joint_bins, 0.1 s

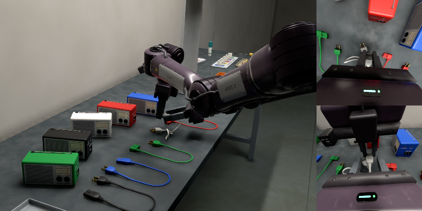R joints 67 -7 -100 44 0 6 -104, 642 271 861, 44 83 -34, 88 -47 0, 46. L joints 55 8 12 44 -73 -102 -60, 657 298 863, 6 12 -99, 88 -48 0, 18. Torso joints 691. Camera -464 658 1319, 90 -28 -34, -28 -96 5

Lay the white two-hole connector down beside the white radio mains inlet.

129 130 128 131 128 126 128 107 129 130 127 127 128 129 127 0 128
